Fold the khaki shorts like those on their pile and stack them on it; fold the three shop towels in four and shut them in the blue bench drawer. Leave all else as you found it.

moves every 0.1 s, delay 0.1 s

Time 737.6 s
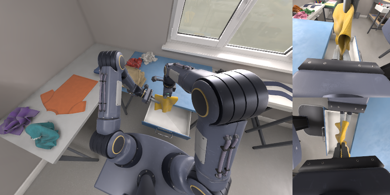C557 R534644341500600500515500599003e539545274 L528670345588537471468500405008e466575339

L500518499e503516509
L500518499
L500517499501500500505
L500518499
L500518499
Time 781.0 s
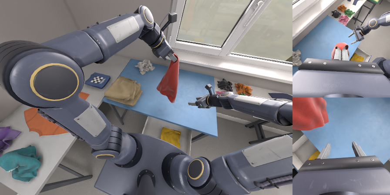C557 R586657341470582549585500552070e602551258 L538580355569571515521500402002e458534278

R501498493507497505500
R502497490509497506500
R501496491509496506500
R500497491508496506500
R500497492508496506500 L499499499
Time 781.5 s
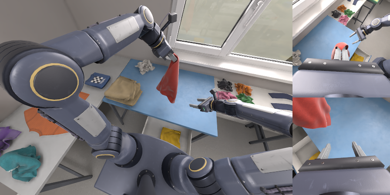C557 R587656337461572557582500557070e611556251 L538580355569571515521500402002e458534278

R501497492509497506500
R501497491509497506500
R501497491508496506500
R501497492508496507500
R501497492508497507500
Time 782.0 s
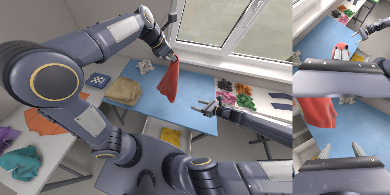C557 R588654333449558564578500562070e621565241 L538580355569571515521500402002e458534278

R501497492508497507500
R501497491508496506500
R501497491508496506500
R500497492508496507500
R500498493507497507500
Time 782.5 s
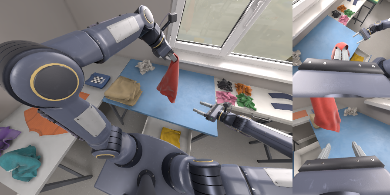C557 R589653329439541568574500567070e628575233 L538580355569571515521500402002e458534278

R500499495504498504500
hold
R499499499
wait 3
R498499500
R497499501
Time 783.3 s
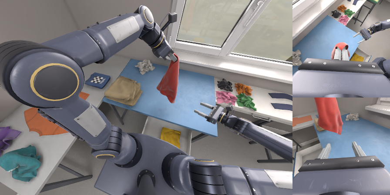C557 R589653327435534568572500569070e631580230 L538580355569571515521500402002e458534278

R497499500
hold
hold
hold
L499499499499497500500
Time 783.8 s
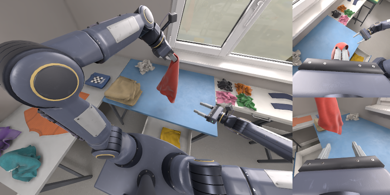C557 R589653328435534568572500569070e631580230 L538580355569571515521500402002e458534278

L499499499498494501500
L499499499498492502500
L499499499498492501500
L499500499498492501500
L499500499497492501500
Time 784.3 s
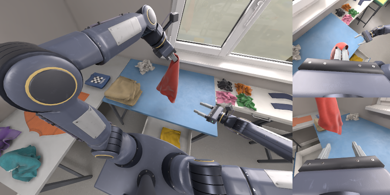C557 R589653328435534568572500569070e631580230 L538580355565573521534497406002e458534276

L499499499497491501500
L499499499497491501500
L499499498497492501500e508499493
L499500499498492501500
L499500499498492501500
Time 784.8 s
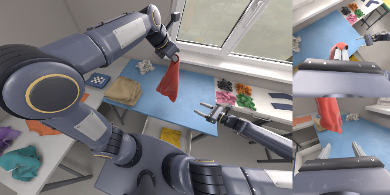C557 R589653328435534568572500569070e631580230 L538580355560576526547493412002e460534273

L499500499497492500500
L499499499497491500500
L499499500497491500500
L499499499497492500500
L499500499497492500500
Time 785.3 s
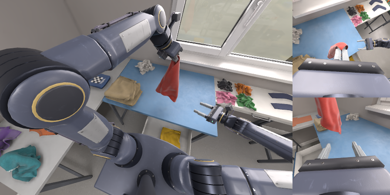C557 R589653328435534568572500569070e631580230 L538581355554578531561489422002e464534270

L499500499497492500500
L499500499497491500500
L499499499497491500500
L499499498497492499500
L499500499498492499500
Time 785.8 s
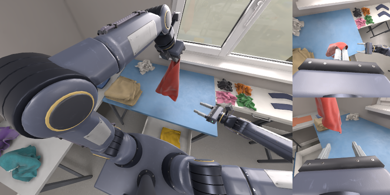C557 R589653328435534568572500569070e631580230 L539581355550579535572485432002e468534268

L499500499497491499500
L499500499497491499500
L499500499497491499500
L499500499497492499500
L499499499497492499500e512502494
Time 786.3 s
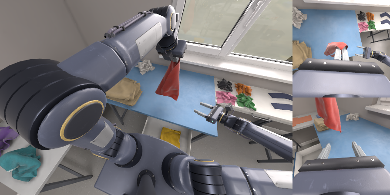C557 R589653328435534568572500569070e631580230 L539581354545581538582480447002e473534264

L499499499498492499500
L499499499498492499500
L498500499497491498500
L499500499497491498500
L499500499498491498500
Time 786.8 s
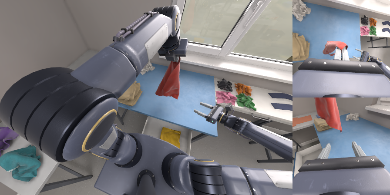C557 R589653328435534568572500569070e631580230 L539581354540582541589475462002e478535261

L499499499498491498500
L499499499497491498500
L499499499497492498500
L499500500498492498500
L499500499498491498500
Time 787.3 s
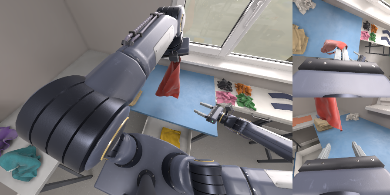C557 R589653328435534568572500569070e631580230 L540581354536582544593471478002e482537259

L499500499498491497500
L499499499498491497500
L498500499498491498500
L499499499498491498500
L499499499498491497500
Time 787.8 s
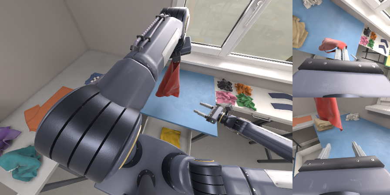C557 R589653328435534568572500569070e631580230 L540582354532583546594466495002e487538257

L499499499499491497500
L499500499499491497500
L499500499499492497500e511505495
L498500499499495498500
hold
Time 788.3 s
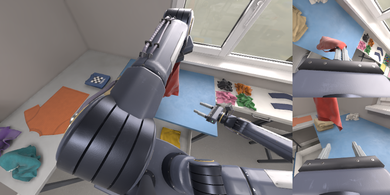C557 R589653328435534568572500569070e631580230 L540582354530582549592462509002e490540254

hold
hold
hold
L498499500
hold
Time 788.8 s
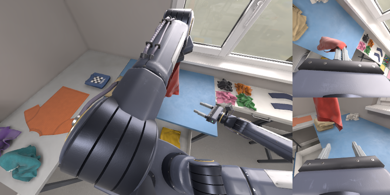C557 R589653328435534568572500569070e631580230 L540582354529582549592462509002e491540254

hold
L498500499
hold
hold
hold
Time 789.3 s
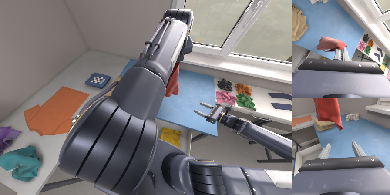C557 R589653328435534568572500569070e631580230 L540582354529582549592462509002e491540254

hold
hold
hold
hold
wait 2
R492506509500497500497
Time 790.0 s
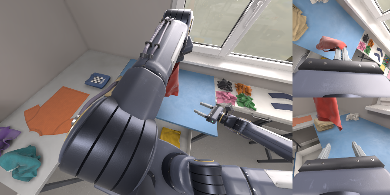C557 R589653328435534568572500569070e631580230 L540582354529582549592462509002e491540254

R485513518501495501495
R482516522501494501500
R483515520501494500496
R482515520500494500500
R482516521500494500497 L498499499
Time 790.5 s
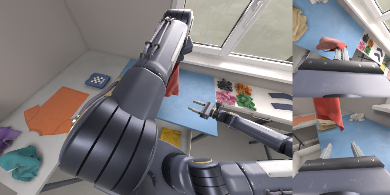C557 R580661338427532561564500577063e635591245 L540582354529582549592462509002e491540254

R483516521500494500500
R483515521501494500500
R483515520501494500500
R483516521500494501495
R483516521500494501500
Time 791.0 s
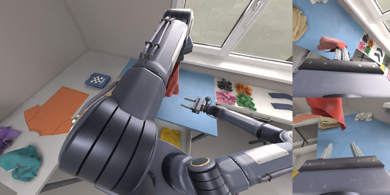C557 R573669349421531553556500583055e635600258 L540582354529582549592462509002e491540254

R484514519500495500500e491515530
R489508511e493506519
R495502503e497501507
R499499500501500500500e500500500
Re500500500
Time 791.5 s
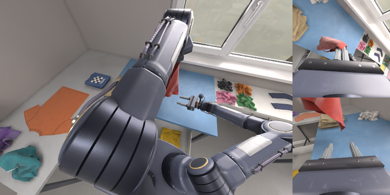C557 R568674355418531548550500586055e632606269 L540582354529582549592462509002e491540254

hold
hold
hold
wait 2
R497500500500499500500
R490501507500496500500
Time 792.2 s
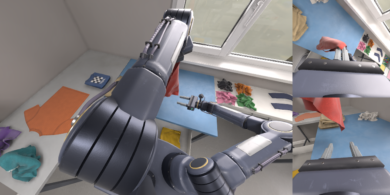C557 R568674356418530548550500586055e632606269 L540582354529582549592462509002e491540254

R483503515500493501497
R479503519501491501500
R477504518501491501500
R477503515501493501500
R477502512500494501500
